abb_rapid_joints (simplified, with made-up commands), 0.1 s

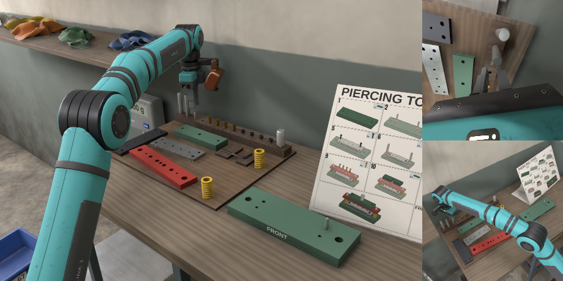R joints -6 36 53 0 90 90, 996 102 90, 0 0 -100, 99 11 0, 20. Base. Camera -111 -486 572, 81 39 -45, 40 -91 -6
MoveAbsJ [-6.2,36.3,53.4,-0.1,89.9,90.1], v10, fine, tool0;
g_MoveTo 19.6;
Set_base [0.0,0.0,0.0];

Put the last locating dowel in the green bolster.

MoveAbsJ [-6.2,36.0,55.5,-0.1,88.1,90.0], v100, fine, tool0;
Set_base [0.2,0.0,0.0];
